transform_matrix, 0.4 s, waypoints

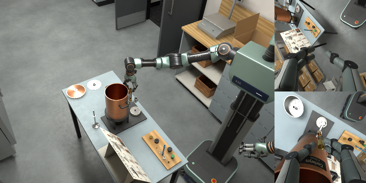R 491 -658 1103, 0 5 -100, -34 94 5, 20, tips 0 -19 146, 12 16 147, -12 18 147. L 419 193 1208, 22 -53 -82, -42 70 -57, 28, tips 0 23 145, 12 -22 147, -12 -22 146. Base. Camera 1311 236 2363, -48 -49 -73, -73 68 3
right matrix: -0.941 -0.339 0.000 0.491 -0.339 0.940 0.050 -0.658 -0.017 0.047 -0.999 1.103; gripper: 0.020; thumb: 0.000 -0.019 0.146; index: 0.012 0.016 0.147; middle: -0.012 0.018 0.147
left matrix: -0.879 -0.425 0.216 0.419 -0.471 0.704 -0.532 0.193 0.074 -0.570 -0.819 1.208; gripper: 0.028; thumb: 0.000 0.023 0.145; index: 0.012 -0.022 0.147; middle: -0.012 -0.022 0.146
base: 0.000 0.000 0.000

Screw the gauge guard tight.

right matrix: -0.929 -0.369 0.000 0.492 -0.369 0.928 0.050 -0.658 -0.018 0.046 -0.999 1.104; gripper: 0.019; thumb: 0.000 -0.018 0.146; index: 0.012 0.017 0.147
left matrix: -0.879 -0.425 0.216 0.419 -0.471 0.703 -0.533 0.194 0.074 -0.570 -0.818 1.208; gripper: 0.029; thumb: 0.000 0.025 0.145
